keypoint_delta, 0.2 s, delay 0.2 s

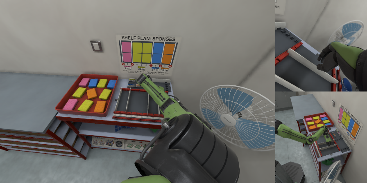R 170 638 563, 16 99 -3, 99 -16 -4, 12, tips 15 33 124, 24 60 125, 7 61 126, -10 40 66. Base. Head -49 46. Camera 716, 0 72 70, 100 0 0

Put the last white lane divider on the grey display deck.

R502499498500500500500500500t500501500i500500500m500499500r500500499 B508500499 E500500
